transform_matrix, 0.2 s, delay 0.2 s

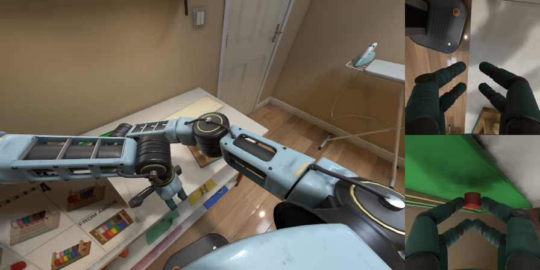R 585 231 835, 35 68 -65, -88 47 1, 19, tips 18 -18 130, 19 18 130, -19 7 127, -19 -8 127. L 305 -6 863, 1 0 -100, 95 32 1, 18, tips 19 17 130, 19 -17 131, -19 -17 131, -19 18 131. Base. Camera 126 -32 1311, 61 -28 -74, -41 -91 0
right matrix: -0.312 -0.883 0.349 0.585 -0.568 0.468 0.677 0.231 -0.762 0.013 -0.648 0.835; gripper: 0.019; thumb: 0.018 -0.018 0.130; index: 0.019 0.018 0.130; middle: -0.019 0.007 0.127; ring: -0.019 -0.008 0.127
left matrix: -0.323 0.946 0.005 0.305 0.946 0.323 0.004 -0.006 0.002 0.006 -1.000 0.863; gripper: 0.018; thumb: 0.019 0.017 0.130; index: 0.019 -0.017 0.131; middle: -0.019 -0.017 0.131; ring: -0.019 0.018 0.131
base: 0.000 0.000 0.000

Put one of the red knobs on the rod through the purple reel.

right matrix: -0.612 -0.756 0.230 0.560 -0.501 0.596 0.627 0.143 -0.611 0.269 -0.744 0.888; gripper: 0.006; thumb: 0.018 -0.016 0.131; index: 0.019 0.015 0.130; middle: -0.019 0.015 0.130; ring: -0.019 -0.015 0.130
left matrix: -0.264 0.964 0.028 0.336 0.964 0.264 0.007 -0.034 0.000 0.029 -1.000 0.868; thumb: 0.019 0.016 0.130; ring: -0.019 0.018 0.130
